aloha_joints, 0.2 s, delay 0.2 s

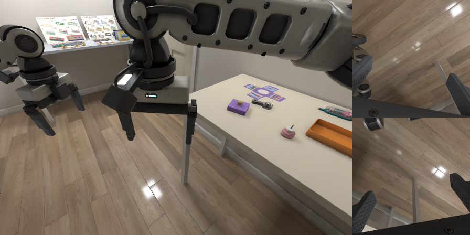R joints 107 4 -83 96 -72 97 -86, 334 62 165, 0 0 -100, 0 100 0, 110. L joints 92 67 -80 96 92 -102 -67, 439 370 107, 0 0 -100, 99 -10 0, 110. Torso joints 312. Base. Head 5 38. Camera 125 8 378, 79 7 -61, 9 -100 0
[1.610, 1.171, -1.393, 1.669, 1.607, -1.781, -1.167, 1.00, 1.864, 0.074, -1.441, 1.672, -1.263, 1.687, -1.507, 1.00, 0.312, 0.000, 0.000, 0.000, 0.089, 0.661]

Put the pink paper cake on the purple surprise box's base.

[1.609, 1.164, -1.394, 1.664, 1.606, -1.781, -1.167, 1.00, 1.861, 0.078, -1.442, 1.672, -1.265, 1.686, -1.511, 1.00, 0.312, 0.060, -0.003, -0.127, 0.090, 0.662]
